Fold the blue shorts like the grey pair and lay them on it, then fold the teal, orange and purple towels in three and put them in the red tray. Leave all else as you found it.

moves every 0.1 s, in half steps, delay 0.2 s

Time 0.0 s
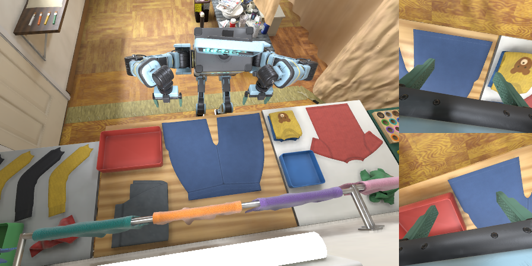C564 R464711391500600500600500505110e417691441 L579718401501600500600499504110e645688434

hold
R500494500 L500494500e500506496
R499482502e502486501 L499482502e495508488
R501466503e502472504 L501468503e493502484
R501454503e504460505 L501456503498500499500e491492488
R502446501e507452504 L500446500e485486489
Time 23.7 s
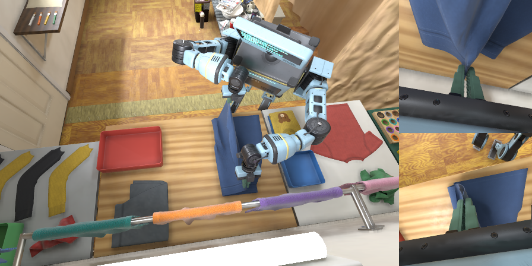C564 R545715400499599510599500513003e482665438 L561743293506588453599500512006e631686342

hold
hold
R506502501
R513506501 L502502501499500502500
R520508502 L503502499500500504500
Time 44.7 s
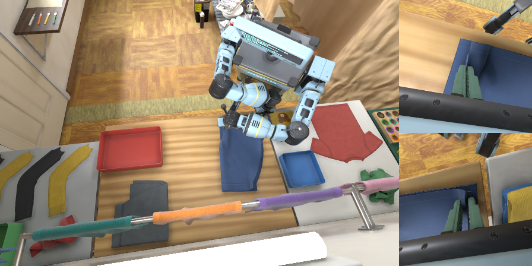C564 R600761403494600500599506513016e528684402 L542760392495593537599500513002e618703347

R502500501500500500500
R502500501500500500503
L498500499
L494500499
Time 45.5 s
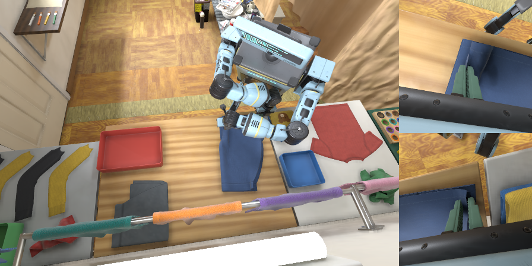C564 R600761403495600499599506513012e529684401 L541760391495593537599500513002e617703348

R502500501e494522499 L489502498
hold
hold
hold
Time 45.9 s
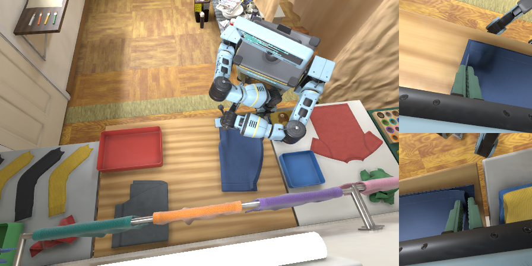C564 R601761404495600499599505513012e528689401 L538760391495593537599500513002e615703349

R503500499500500500503 L497500498500500500510
R504498500500500500509 L494498499500500500518
R504492500 L491498499
R502486501501500498507 L490494497500500500511
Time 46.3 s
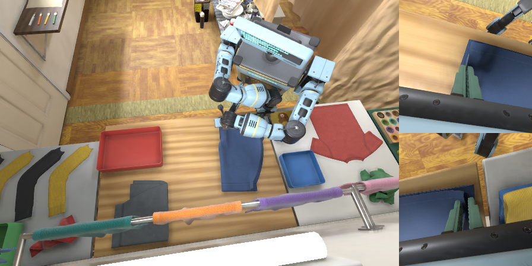C564 R601761404495600499599505513015e528689401 L538760391495593537599500513002e615703349

R497472501500500496500 L489480491
R491460499502500492503 L488466484500500500504e495476501
R488456497502500492500 L493460480e498474499
R483458497 L500460477e502474497
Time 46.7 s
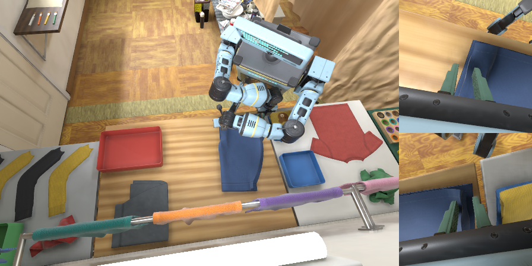C564 R601758404496600499599504513028e527688401 L536758390495593537599500513027e613702350

R480462498 L504462472497504501500
R479464497502500501503 L505464471493506500500
R477468496 L508468470491510499500
R472470496503500499500 L510468467489514498503
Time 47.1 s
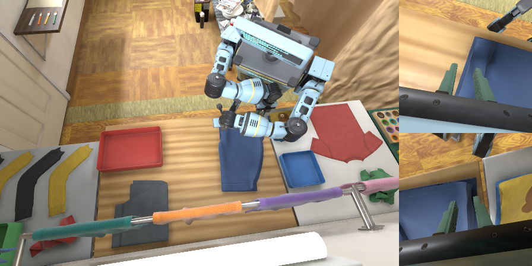C564 R598749403500600500599500513031e521684403 L535749385495593536599500512031e614697349

R471470495504500500500 L514470464488516500500
R469472494504500500500 L515470462486518501503
R469478494 L519474463484518500500
R471482495503500502503 L520478465485518498500
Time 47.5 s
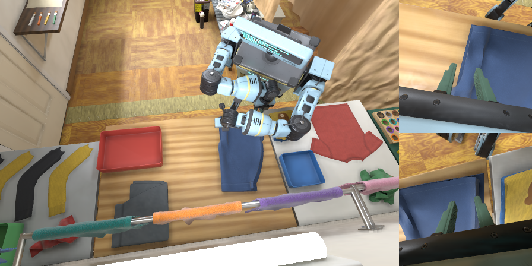C564 R592742402500600502599500513034e515681406 L537743378498596530600501503034e615691349

R479486497 L516484472488514500500
R484492496503500499500 L511488481491510499500
R491496499 L506494490496506500500
L502500497
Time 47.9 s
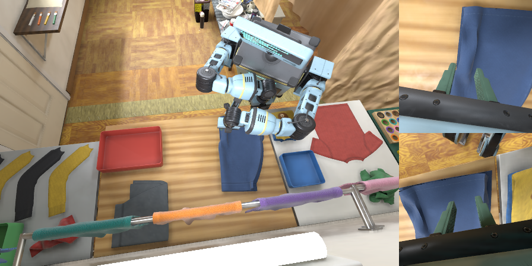C564 R586738401499600504599500513037e510679409 L541738370502598519599500490036e617687348

R500500500
hold
B500499500
B501497503
B503493509
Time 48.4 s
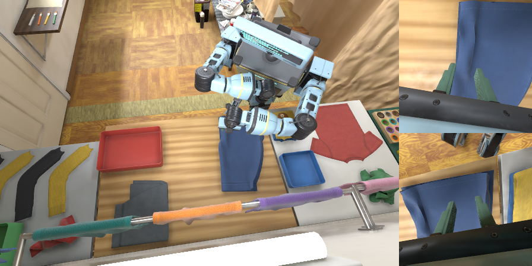C564 R585737401500600505599500513037e509680409 L542737369502598517599500487036e617686348

B506488516
B508483522
B510479528
B512475534
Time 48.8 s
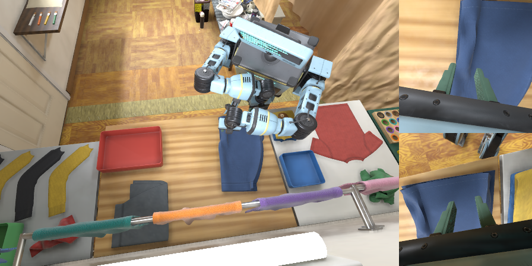C564 R584737400499600505599500516037e507680407 L541737368502598517599500490036e617686348

B514472539
B515469542
B516467545
B517465548
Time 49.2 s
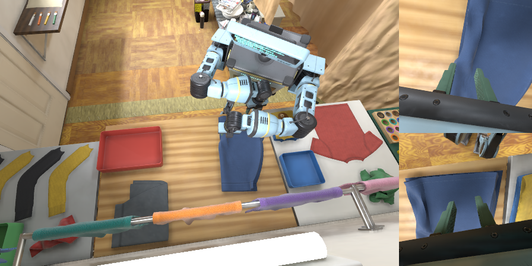C564 R579737399499600505597500525037e502680398 L540737362500598517600500499036e618686350

B518463549
B518463550
B518464549
B518465548
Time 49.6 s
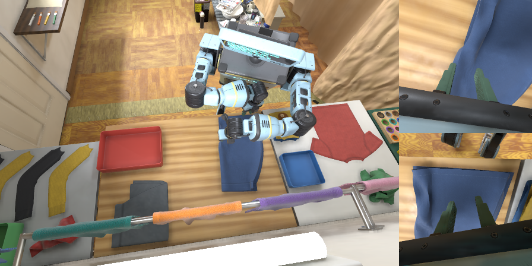C564 R573737395498600505592500539037e497680384 L539737354497598517599500514036e618686353

B517466546
B516468544
B514470540
B512474535
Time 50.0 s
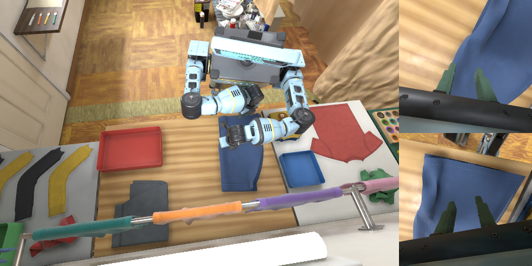C564 R567737391498600505586500552037e493680368 L539737345495598517596500528036e617686355

B510478530
B508482524
B506487518
B504492511
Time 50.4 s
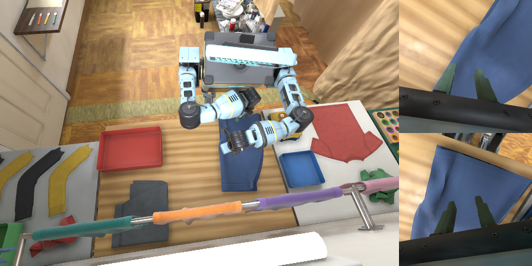C564 R563737387497600504580500561037e492680357 L540737338493598516592500538036e617686357

B502496505
hold
hold
R497500498500502500500 L504500500500502500500
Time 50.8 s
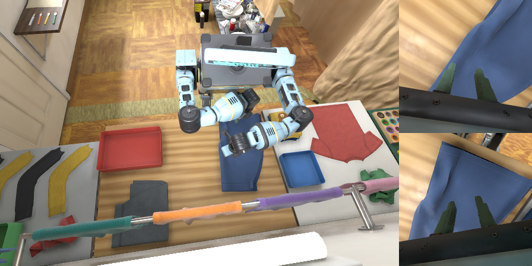C564 R561737386497600504577500564037e492680353 L541737336493598516591500542036e616686358

R491500495500504500500 L508500498497506501500
R488500493498508499500 L512500495497510501500
R485500494499510497500 L515500495497512501500
R483502490499512497500 L517500494497514501500
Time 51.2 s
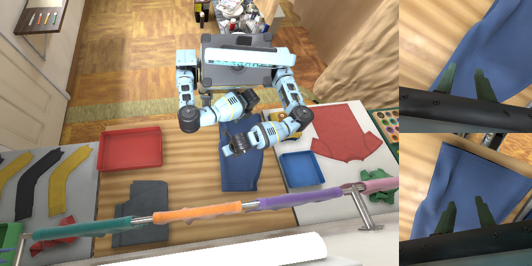C564 R561737385497600504578500562037e491680353 L542737336493599515592501540036e617686358

R477502487500512500500 L522500494496516500500
R474502485500514500500 L526502492495518501500
R473500482499518497500 L528502491495520501500
R472502481499520497500 L529502489495522501500
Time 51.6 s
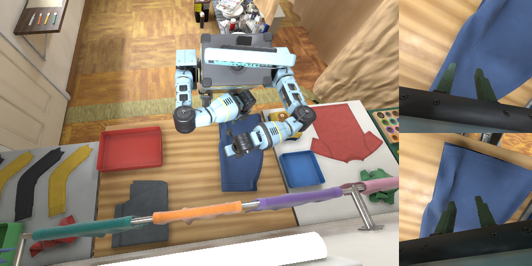C564 R557738383499600504583499556037e486680352 L546737335494599514595502530036e620686358

R468502479499520497500 L531502490495526501500
R466502476499522497500 L534502489493528500500
R465502473499524497500 L536502486493528500500
R466504471499526497500 L536502486492528502500
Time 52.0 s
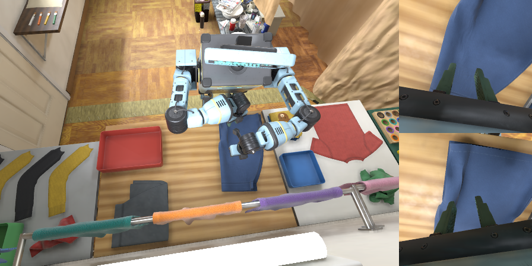C564 R550738379501600503590498544037e477681353 L552737332494599510599504513036e626687359

R469504470499526497500 L534502485492528502500e528496507
R469504470499526497500e456496512 L534502485495528501500
R471504470499526497500e461496512 L531502486495528501500
R475504467499526497500 L529504486495528501500
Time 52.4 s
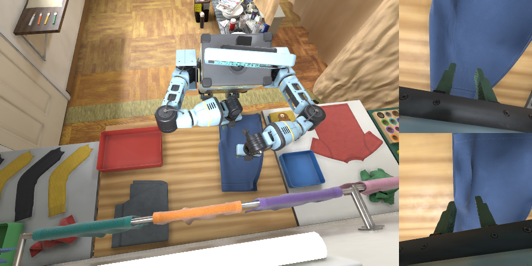C564 R543739373504600503597496526037e466682354 L560738329495600506600506492036e632687361

R479504467501526498500 L527506485495528501500
R481504468501526498500 L523502483495526501500
R486504469500526500500 L521504484495526501500
R490504469500528500500 L517504482495526501500
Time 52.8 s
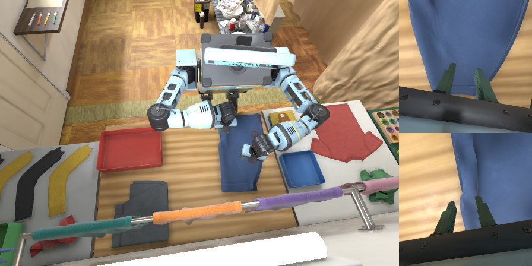C564 R538739366506600502600494506037e458682356 L566739326494600503595506471036e637688362

R494504467501528498500 L514504483495526501500
R498506467501526498500 L513504482495524501500
R501506466500526500500 L510504483497524501500
R505506468500528500500 L508504482497524501500
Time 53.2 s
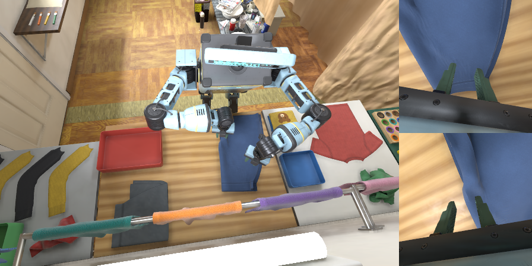C564 R535740359507600501599493486037e454683358 L570739323493600500588506452036e640689363

R505506468501528498500 L507504483496524502500
R505506464501528498500 L507506483496524502500
R506506462501528498500 L506506481497524501503
R506506462501528498500 L506506481496522500500e495500497
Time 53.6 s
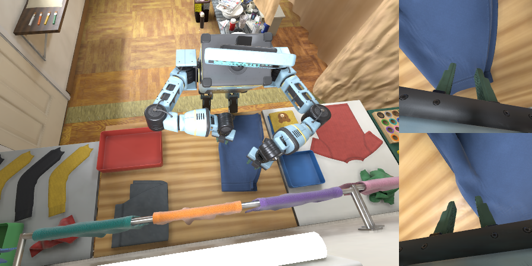C564 R536742352507600501594493466037e455685357 L572740319492600499578506437036e640691363

R506508462501528498500e510498499 L505508482496522500500e498500499
R507508460501528498500 L505508482496522502500e500502500
R506506457501528498503 L505508482496522502500
R506508457503528499500 L508510482497522501500
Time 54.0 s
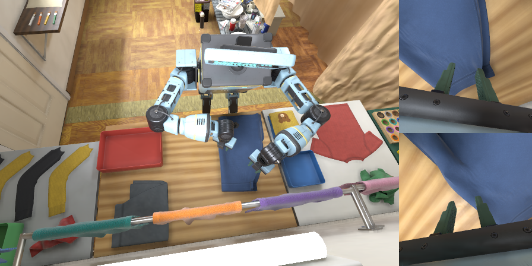C564 R537744344508600500585493447037e456685356 L573742315492600498566504425039e640691363

R507508456503528499500 L506510481497522501500
R508510454503528499500 L505512482497522501500
R508510454501528498500 L505512482497522501500
R508510454502528497500 L504510481497522501500
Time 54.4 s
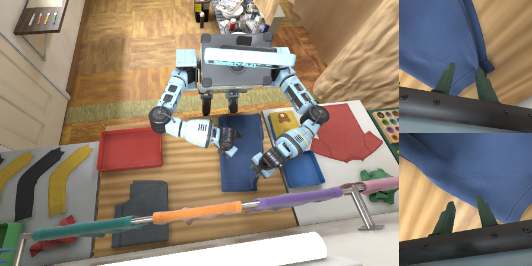C564 R539745334509600500571494430040e459686355 L575744311490599498552503415039e639693363

R507508451504530498500 L504510481497520501500
R508510449504530498500 L504512481497520501500
R511510449501530498500 L505512480497520501500
R511510449501528498500 L505512480499520502500
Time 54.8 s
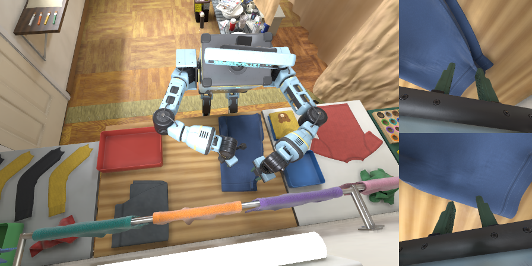C564 R540747324510599501555495416040e463688354 L576746307489599498538502407039e638694362

R511510449504528498500 L504512481499520502500
R510510450504528498500 L503512483497518501500
R508510454501526498503 L503512483497516501503
R508508458501522498500 L503512486497514501500
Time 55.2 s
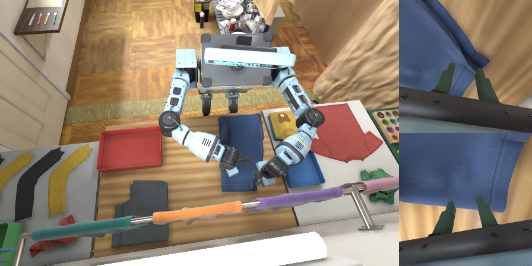C564 R543750313512599501535497406040e470691352 L576749303487599499523502403039e635696361

R509508461501520498500 L503510488499512502500
R507508465501520498500 L503508488500510500500
R506506469501518498500 L502508489500510500500
R506506473503514499500 L501508491498510499500
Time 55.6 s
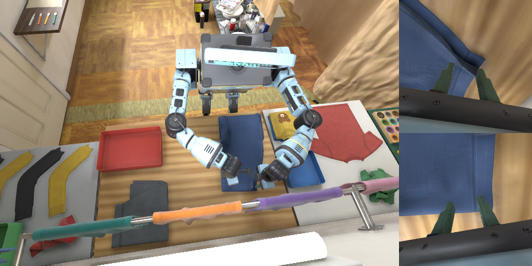C564 R544752304513599501518498402043e477693351 L577751300486599499512500401042e633698361

R506504478503512499500 L502506492
R504504481500510500500 L501504494500504500500
R502502485498506499500 L500504496500504500500
R502502492
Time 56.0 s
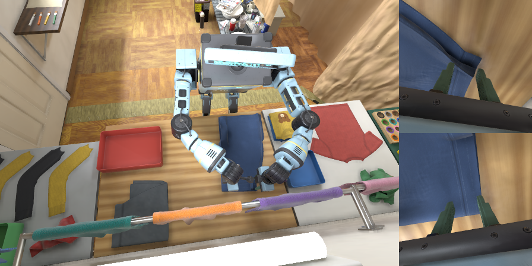C564 R546753298514599501507500400043e483694351 L577753298487599499506500400042e631699360

R502500497500502500500
hold
hold
hold
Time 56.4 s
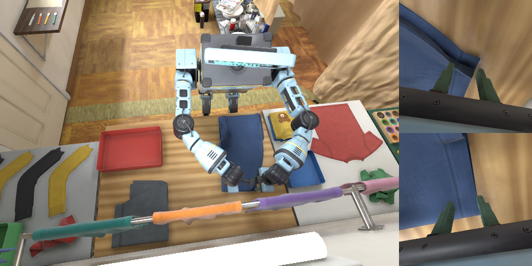C564 R546753296514599500503500400043e484694351 L577753297487599500504500400042e631699360

hold
hold
L502500501
hold
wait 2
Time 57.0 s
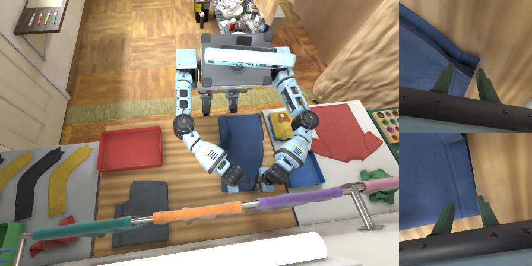C564 R546753296514599500503500400043e485694351 L578753297487599499504500400042e631699360

R492500498503500499500 L494500499502502501500
R485500498507500500500 L486500497506504501500
R477502496509500501500 L478502494509504501500
R472502496512500500500 L474502492512504500500
R471504495512500500500 L474504492512504500500
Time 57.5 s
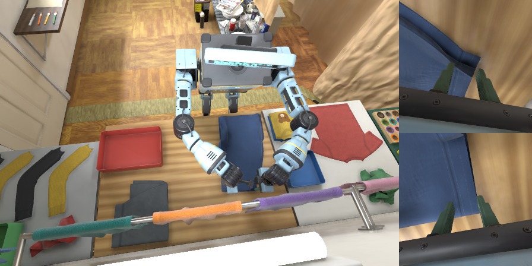C564 R545753296514599503503502400043e484695351 L576753297486599502503502400042e628699359

R472504496512500500500 L474506492512504500500
R480504498509502501500 L482508495
R489506498 L489512496504502500500
R500506500502500501500 L499520497
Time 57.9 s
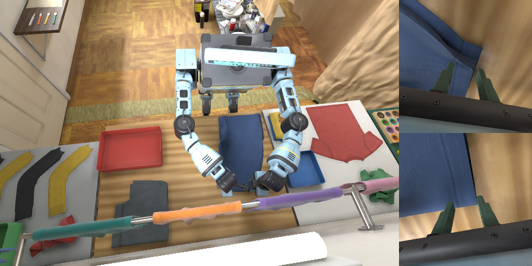C564 R539754294514598511503511401043e485696351 L571754295486598511500511401042e615699358

R504506500 L501528498
R509508501 L508526498
R509510501 L512520500
R513512501 L521512500
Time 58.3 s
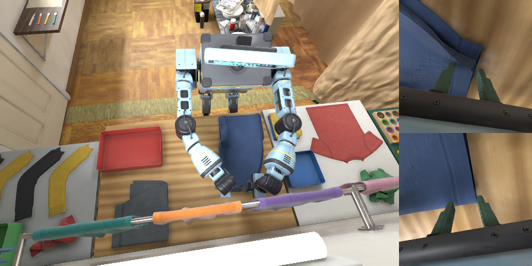C564 R538755294514598513503513401043e487697351 L570758295486598513499513401042e610701358

R516514500 L530506501e530496501
R516516500 L530502501
R510518499 L525502501
R505520499 L513508501
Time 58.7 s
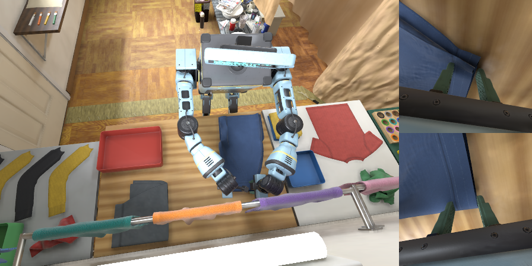C564 R540758295514598513503513401043e490698351 L574761295486598513499513401042e614702358

R503520499 L507510500
R503518499 L502508501
R500514500 L500506500
hold
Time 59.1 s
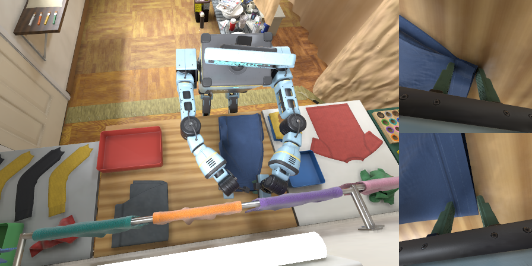C564 R542762294514598513503513401043e492700352 L577763295486598513499513401042e617703358

R500502500
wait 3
R500502500
R500504500500500500493 L500504500500500500494
hold
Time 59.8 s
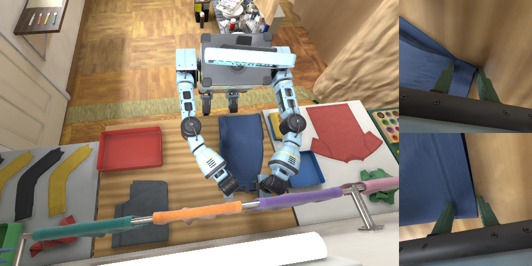C564 R542764295514598513503513401043e493701352 L577763295486598513499513401042e617703358

R501502503503500499500 L501504503503500499490
R500502504503500499497 L500504504503500499497
R500502504502500501490 L500502504502500501490
R500502504502500501495 L500502507502500501497
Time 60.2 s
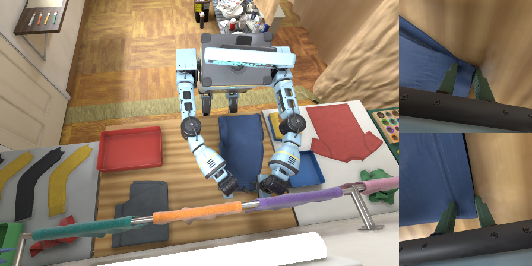C564 R542764295514598514503514401033e493701352 L577763295486598514499514401030e617703358

R501502503502500501490 L501504505503500499492
R500502504500500500496 L500504504503500499504
R498502503500500500490 L500502504502500501492
R498502503503500499505 L500502504
